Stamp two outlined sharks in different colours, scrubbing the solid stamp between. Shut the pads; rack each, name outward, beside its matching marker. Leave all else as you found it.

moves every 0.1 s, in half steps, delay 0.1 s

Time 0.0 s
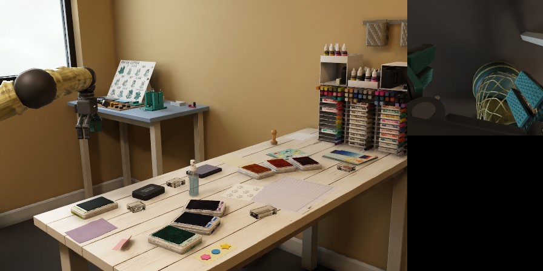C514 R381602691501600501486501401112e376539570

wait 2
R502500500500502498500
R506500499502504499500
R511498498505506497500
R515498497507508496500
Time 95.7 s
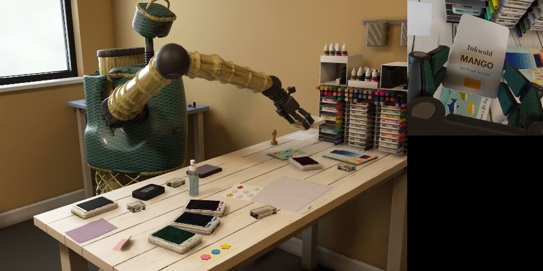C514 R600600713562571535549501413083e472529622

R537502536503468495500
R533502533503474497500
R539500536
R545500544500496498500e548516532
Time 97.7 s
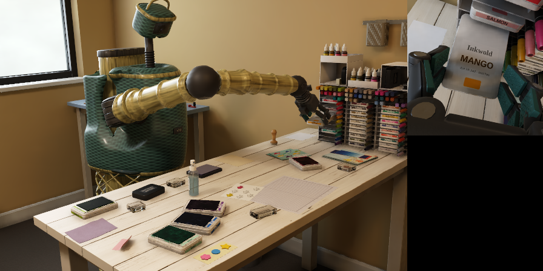C514 R621600734550572547569499428083e497544636

R504484507486500513500e520474536
R504492501494500507500
hold
hold
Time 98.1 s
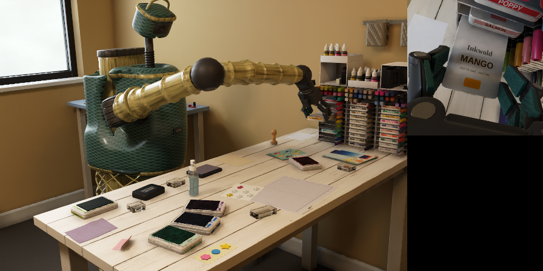C514 R622597735544580541569499428083e500541640

hold
R506496510498500501500
R514494518495500505500
R520494521495500505500
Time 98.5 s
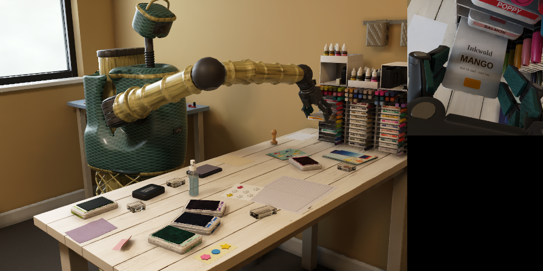C514 R624597737543581540569499428083e502540643

R519496517497500503510
R510498509500500502507
R503498503
hold
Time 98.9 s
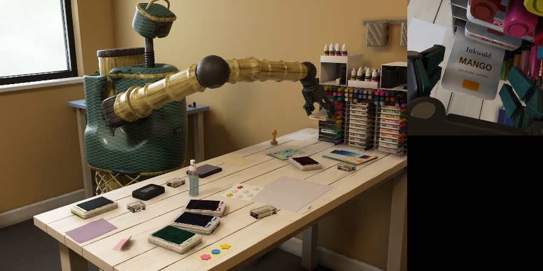C514 R626596739541582539569500428090e504539647

R497500497
R480500481
R460500461e463496456
R447506448503500497500e450506436
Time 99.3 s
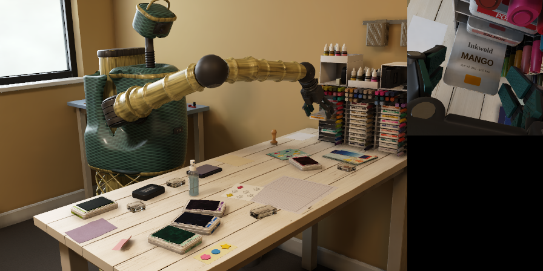C514 R623596736541582539569500428091e503539645

R449520448505498495500e447518431
R467528465508498492500
R487526486510498492500
R498518500507498496500
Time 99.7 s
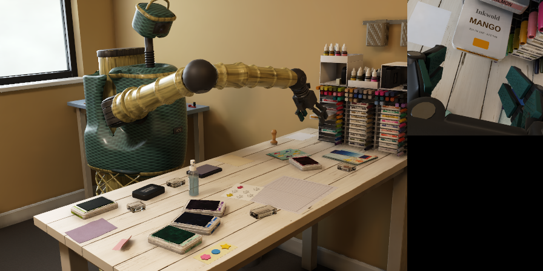C514 R615601727546577544570499428091e492543631

hold
hold
R500498502500500500460
R500500500500500500460
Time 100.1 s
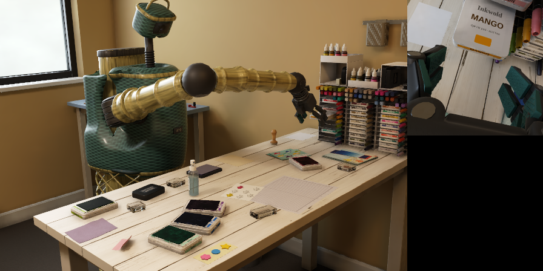C514 R615602727546577545570500429091e492544630

R500500500500500500460
R500498500500500500475
hold
hold
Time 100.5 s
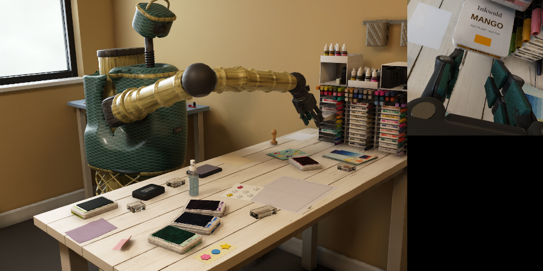C514 R615601727546576545570500429046e492544630

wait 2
R510500511
R521500522498502500500
R526496527e526498527
R528492527
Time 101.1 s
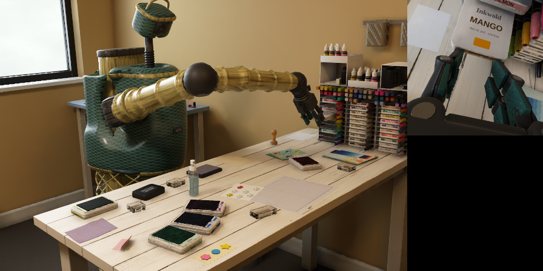C514 R617601730546577544570499428046e495544634

R534496529
R539498532
R543500535
R540500530e535514535
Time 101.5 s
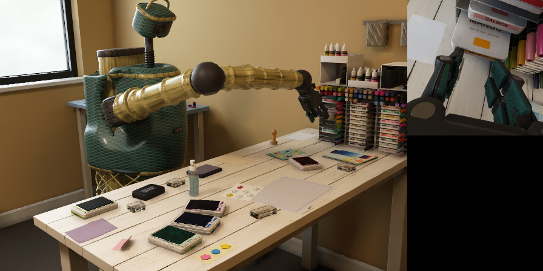C514 R625600737546577544570500428046e503544641

R531500526e526514527
R522500518e518506521
R512498509
hold
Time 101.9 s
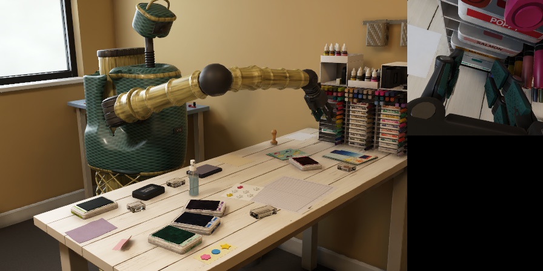C514 R631601741546577544570500428046e507546646

hold
R478498480
R453500456500500500540
R436500433500500500540e440494432
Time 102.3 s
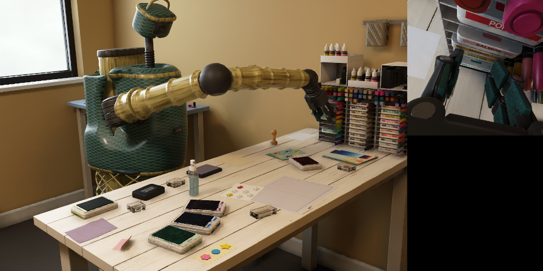C514 R628600739546577544569499428046e503544642

R434504426500504502540e435496431
R453506441501516506533e448474459
R474504463500528510500e470446497
R486504474497534512500e483434519
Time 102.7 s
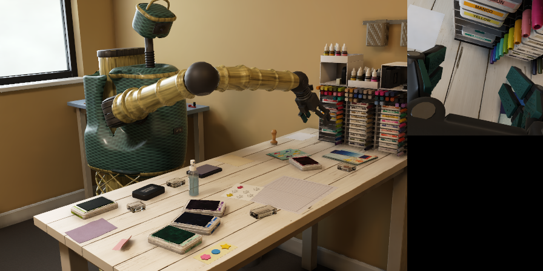C514 R618601726548577542565500424093e493542632

R489508470497536512500e486436523
R486508466497538512500e486440523
R486506466497538512500e488442526
R487506468497536512500
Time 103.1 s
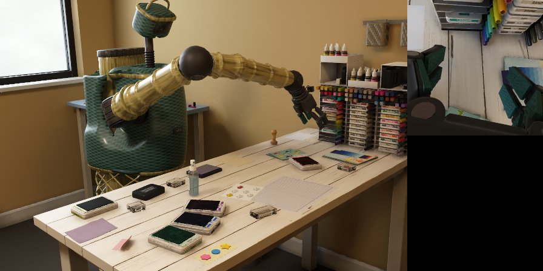C514 R615603719551582528543504410093e490529636

R488508466497536512500
R486510466497536512500
R485508468497536512500
R486506466497536512500e497468528
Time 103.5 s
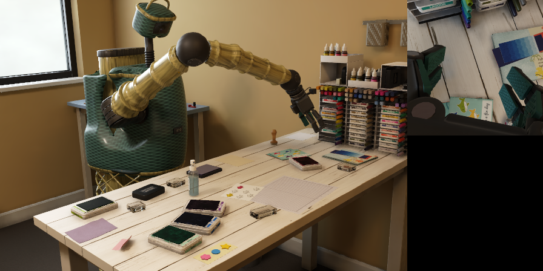C514 R612604712550586513517505402093e488518642

R488508466497536512500
R488510466497536512500
R487506468497538512500
R485506468497538512500e506480526
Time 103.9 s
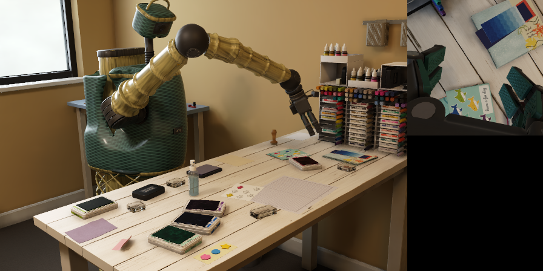C514 R609606704543590498486504401093e487509650

R486508466499536512500e507486522
R486510466499536512500e506486524
R485508468497536512500e507488522
R484508465502534511500
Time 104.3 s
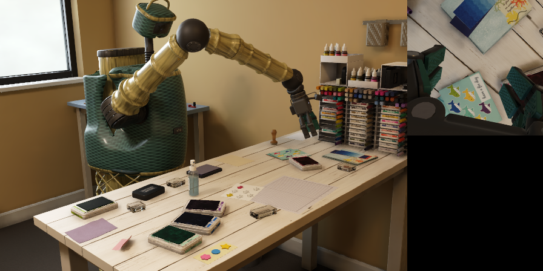C514 R606608697534593488462502407093e488507654

R483510459508534510500
R480512454510534509500
R480510456512534509500e493512480
R480510456512534509500e492516475
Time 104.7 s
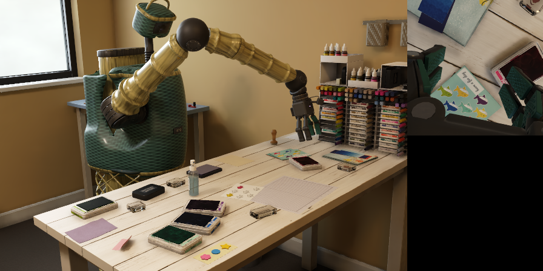C514 R602610689524596485440502420093e488507653

R480512454512534511500e494514476
R480514454512536511500e493514478
R482512456510536509500e493514478
R480512454510534509500
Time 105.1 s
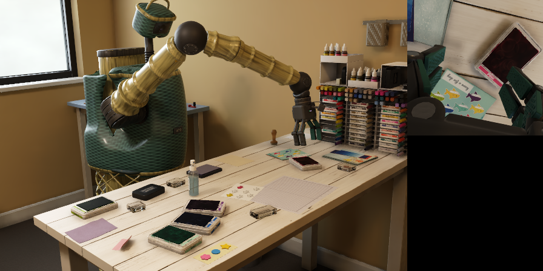C514 R598613679513598489421504439093e486510648

R481510452512534509500
R482512456512534509500
R481512460510532509500
R485508468508526508500
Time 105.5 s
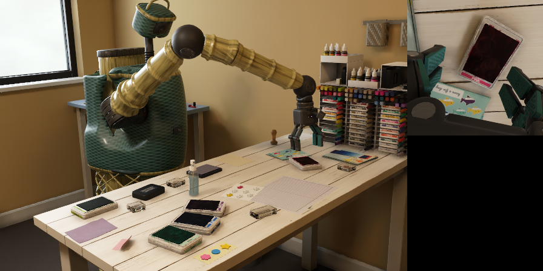C514 R594615669505600495408503462093e484513643

R490504475507518506500e494514482
R495502488503510503500
hold
hold
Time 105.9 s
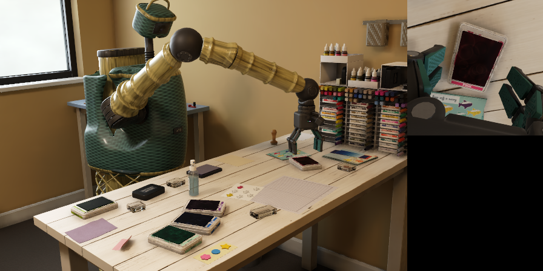C514 R592617664500600500403500476093e482515640

hold
R502516500
R501532502500498500500
R501538502
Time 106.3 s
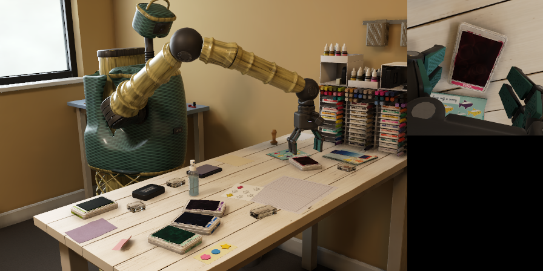C514 R592618664500600500403500476093e483515640

R500534502e508516494
R498528501
R500524500
R500516500
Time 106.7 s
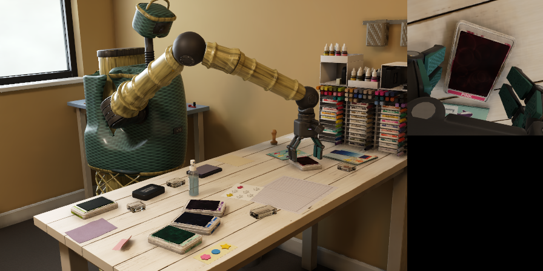C514 R592626664500600500403500475093e485519639

R500510502
hold
hold
R500500500500500498484
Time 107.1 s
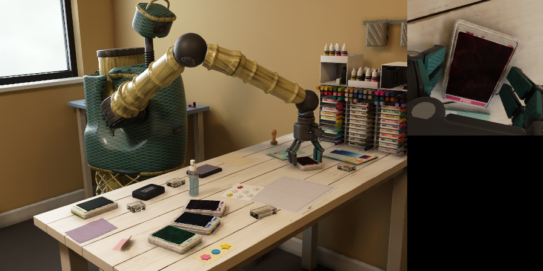C514 R592628664500600500403500475093e486519639

hold
R500500500500500500500
hold
R500496500
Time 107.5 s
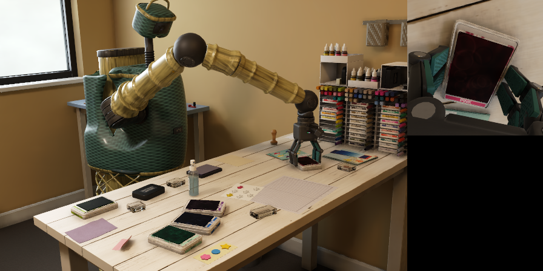C514 R592628664501600500403501475084e486519639

R498474500
R490454498500498500490e478480497
R461458492500490500500e458476479
R430478485500482500500e437476464
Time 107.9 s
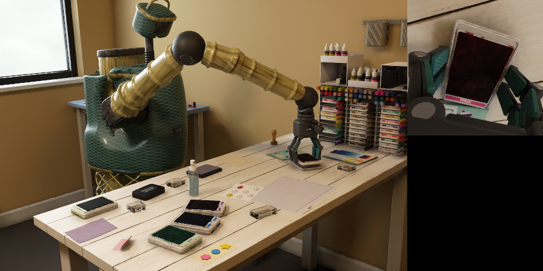C514 R591623664501600500403501474083e484517639

R412494481502476500500e426480457
R406498481501474502500e422484456
R407500484500474502500e424488457
R417502484500476502500
